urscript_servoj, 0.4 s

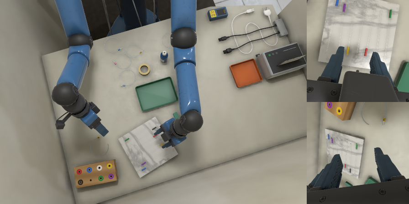R joints -1 35 97 14 -105 -125, 675 -156 169, 43 24 -87, -63 -61 -48, 62. L joints -3 49 55 26 -89 -58, 744 84 96, 22 -45 -86, -90 -44 0, 52. Torso joints 591. Base. Camera 750 57 1042, -17 1 -98, 10 100 -1
servoj([-0.0132, 0.6079, 1.6970, 0.2440, -1.8306, -2.1793]) # right
rq_move(88) # right
servoj([-0.0495, 0.8574, 0.9666, 0.4563, -1.5529, -1.0161]) # left
rq_move(115) # left
set_torso([0.591])
set_base([0.000, 0.000, 0.0000])

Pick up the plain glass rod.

servoj([-0.0607, 0.8533, 0.8600, 0.4590, -1.4538, -1.0625]) # left
rq_move(218) # left
set_base([0.000, 0.000, -0.0006])
